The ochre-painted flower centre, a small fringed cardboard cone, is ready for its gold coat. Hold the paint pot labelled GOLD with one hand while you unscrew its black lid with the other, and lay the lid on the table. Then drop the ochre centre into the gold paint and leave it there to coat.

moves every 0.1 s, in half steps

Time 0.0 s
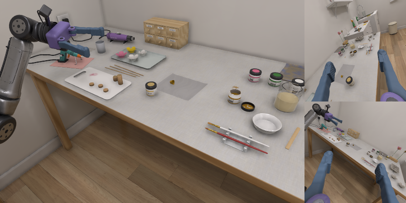C536 R487548269511515598599491490100e446600176 L457551402597516483480516403100e369604372

R500500500500500500475
R503506511500502500500 L504508505499498502500
R505516526502504501500 L512522512498494508500
R509528547503506502500 L520538521496490514500
R513538564504508500500 L526550530494486517500
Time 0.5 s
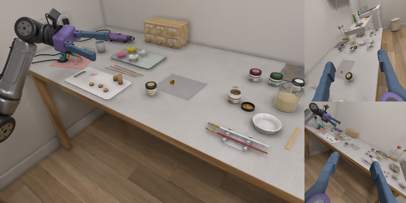C536 R489552276514513598599492487075e445602180 L460557405597523488485512402100e369603373

R516544575504510500500 L532564536494482522500
R517548580506512501500 L538576541495478525500
R519548581506512501500 L540578542492476525500
R517550580503512502500e472522567 L541580545491476527500
R517550580503512502500e471520569 L541580545492476528500
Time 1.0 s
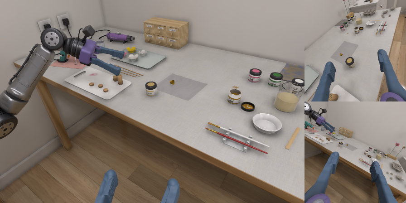C536 R494565298524509597597494476075e439609196 L471578417589545504503503400100e370602376

R516550582506512501500 L539578544492476528500
R518548579506510501500 L535570539492478525500
R518544576503510502500 L531562535494482522500e547506503
R512536561503510502500e497498533 L523548528497486517500e559516487
R509528543503508502500e512494507 L518532517497490512500e553516481
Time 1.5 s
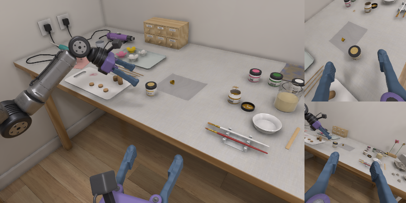C536 R498577318533505594594496467075e434611211 L479595426576563515520500402100e381602378

R508518521e513496498 L509518508499494506500e534510486
R503506507e507498500 L502506504e513506494
hold
R500500500
L501500498500500500475
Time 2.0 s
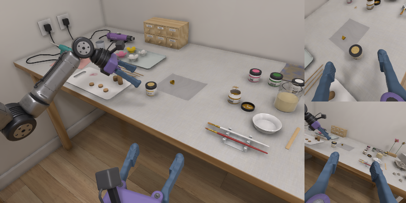C536 R499578320534504594594497466075e436610211 L480597427575564517521500402100e385604376

L508508502e514504492
L520522505e533510480
L533538508e538510479
L543548510
L546548509
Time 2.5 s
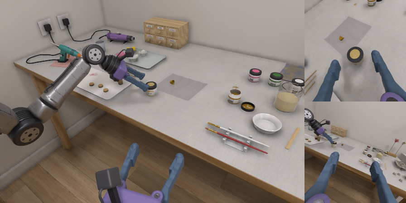C536 R499578320534504594594497466075e436610211 L488606429575564516521500402075e392605372

L542544509
L534534509
L528526508
L517516503
L506506501
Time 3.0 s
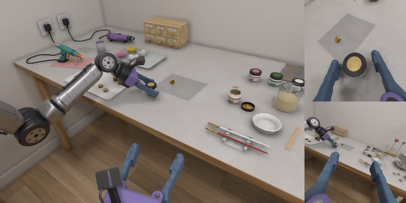C536 R499578320534504594594497466075e436610211 L496613431575564516521500402075e398605371

hold
L500500500500500500460
L500500500500500500460
L500500500500500500460
hold
L500500500500500500460
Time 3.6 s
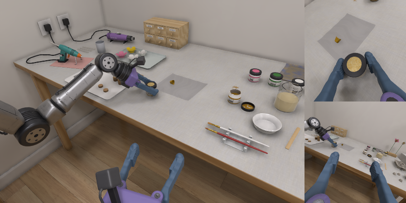C536 R499578320534504594594497466075e436610211 L496613431575564516521500402040e398605372

L500500500500500500460
hold
hold
L502480492500502500500
L507458481500506500500
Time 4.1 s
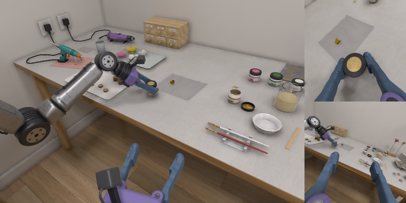C536 R499578320534504594594497466075e436610211 L496610429575564516520500402039e398605372

L512440465500512500500
L515436455500514500500e510488518
Re524494479 L510456471500510500500
Re545484459 L503486490
R503500499e552478456
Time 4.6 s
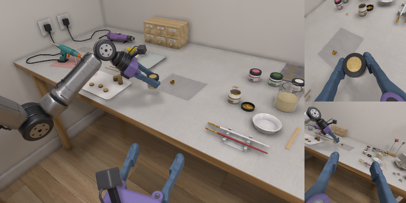C536 R499578320534504594594497466075e441609206 L499600422576564510512500401039e400603375

Re550476460
R502502501e547474465 L500498496
R507510516502498501500e543474483 L513486463500506500500
R517520534502494501500e544472505 L527476423500514500500
R530534555504490500500 L534476401499518502500
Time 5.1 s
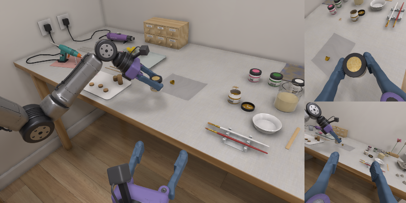C536 R502581325531503595595498469075e453602201 L502596411576564505506500400039e402604373

R537544574506486501500 L537480396499518502500e540512456
R540544582503488502500 L536484398498518499500e544514450
R543538584503492502500 L535484399498516499500e540510452
R536524592502494501500e568388597 L535484399500516500500e545508445
R534510595 L536482398500518500500e542502449
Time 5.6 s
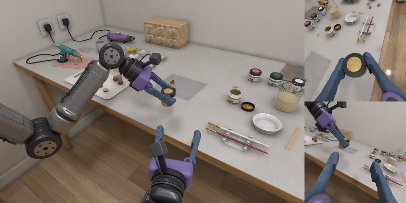C536 R512591349522499598598500478075e477575217 L512592382576564492490500401039e413606360

R521504590 L534482401500518500500e533500464
R515500576 L530486411500516500500e532498463
R511500563 L524488428498512499500e533498452
R508498549 L516490449498508499500e526498460
R503500530 L509494473500504500500
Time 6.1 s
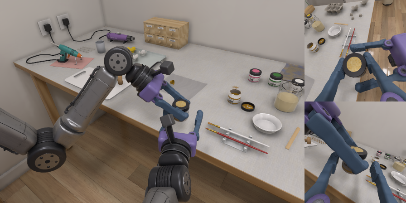C536 R516591367522500598598500478075e474563243 L519588363575564483478500402039e422606349

R500500512500500500500
hold
R500500500
R500500500500500500460
R500500500500500500460
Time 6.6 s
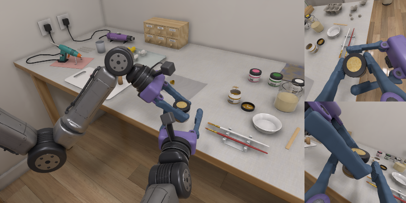C536 R516591367522500598598500478069e473563245 L519588362575564483478500402039e422606348

R500500500500500500460
R500500500500500500460
R504500498500502500490
R504500498500502500490
R503500499500500500490
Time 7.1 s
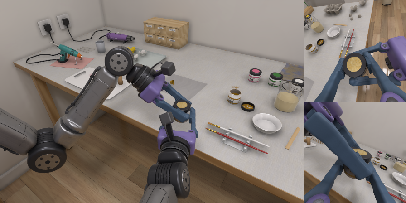C536 R516591367522500598598500478038e473563245 L519588362575564483478500402039e422606348

hold
hold
R504500498
hold
hold
L497500501500500500531
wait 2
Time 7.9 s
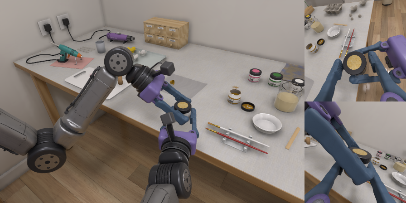C536 R516591367522500598598500478038e473563245 L519588362575564483478500402070e422606348

hold
L500498500501500503500
L500490500501500505500
L500482500503506511500
L498474499506522517500
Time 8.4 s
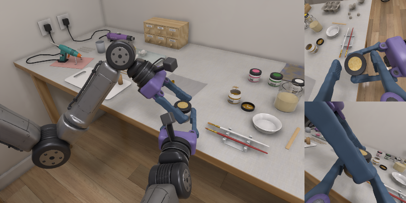C536 R516591367522500598598500478038e473563245 L518585362570569481474500403070e425604350

L497472498509544524500
L493476496513568529500e558430574
L491482495519586530500e546412607
L490492497527596528500e529394622
L490500501532600524500e526380609
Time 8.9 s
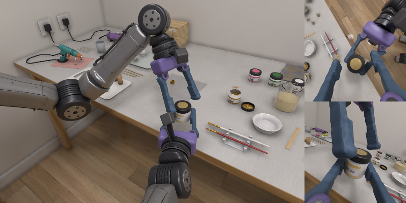C536 R516591367522500598598500478038e473563245 L517581361525589462415502447070e438583374

L491502504535600519500e527380579
L494502506538600511500e526386553
L496502507538598502500e520398537
L499502506534598494500e510410529
L499502506528600491500e502424524
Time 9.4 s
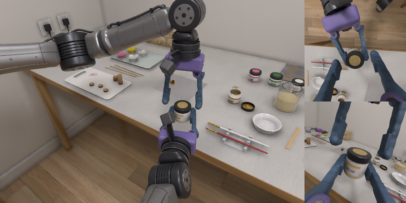C536 R516591367522500598598500478038e473563245 L515581363496599489408500539070e444553388

L500502504522600487500e496450519
R500500500 L499502502512600488500
L500502500507602492500
L500502500502602497500
L500500500500600500500
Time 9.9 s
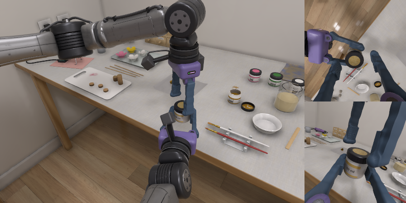C536 R516591367522500598598500478038e473563245 L515582363500600500480500598070e443546391

L500500500500600500500e501488503
L501500498500602500500
L500500500498602499500
L500500500498600499500
L500500500500600500500
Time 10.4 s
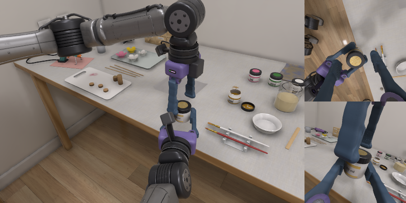C536 R516591367522500598598500478038e473563245 L515582363500600500569500572070e443544392

L501500498500602500500e502488501
L501500498500602500500
L499498502500600500500
L500500500500600500500
L500500500498600499500
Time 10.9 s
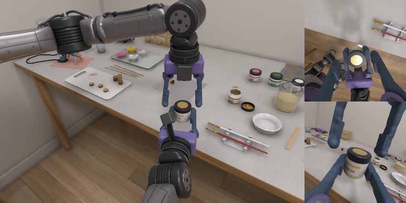C536 R516591367522500598598500478038e473563245 L516582363500600500599500484070e443542392

L500502500498602499500
L500506500500600500500e495492504
L500510500500596500500
L500510500500584500492
L500510500500564500500
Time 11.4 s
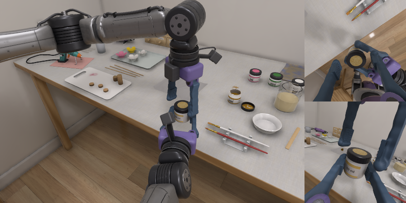C536 R516591367522500598598500478038e473563245 L516584363500600500551500414070e442542393

L500508500500540500460
L500504500500518500460
L500500500500504500460
L499500502500500500490
L499500502500500500490
L499500502500500500490
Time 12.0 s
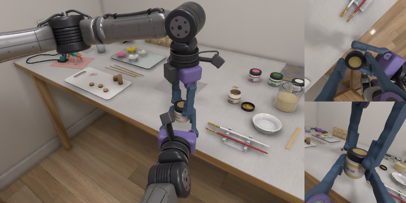C536 R516591368522500598598500478038e473563245 L516584363500600500540500408044e442542393

hold
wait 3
L499500502500482500500
L499500502500460500500
L499498502502434501500
R503500499500504500500 L499500502502410501500
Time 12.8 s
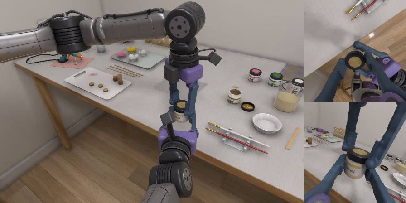C536 R516591367520500598598500480038e473562245 L515584363500600499562500422044e442543393

L501500503502398501500e497502501
L501500503502394501500
L499500502503392499500
L499500502503392499500
L499500502502394501500e497502501
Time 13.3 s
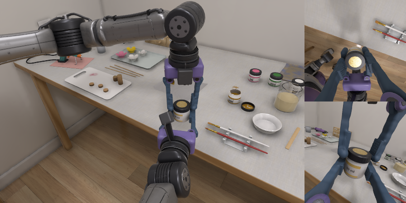C536 R516591368522500598598500478038e473563245 L516584363500600500600500509044e442544393

L499500502502394501500
L499500502502392501500
L499500502502392501500
L499500502502394501500
L497500501502394501500e497504501
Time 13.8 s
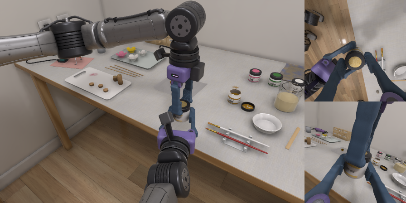C536 R516591368522499598598500478038e473563245 L516584363500600499546501589044e443546392

L497500501502394501500
L497500501502394501500
L499500502502392501500
L497500501502392501500e501506498
L497500501502394501500
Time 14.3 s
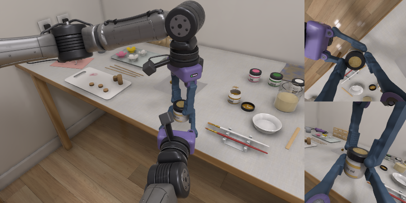C536 R516591368522499598598500478038e473563245 L516584363500600499449501586044e443548391

L498500499502394501500
L498500499502394501500
L498500499502394501500e503496499
L498500499501392503500e500484504
L497498501501394503500
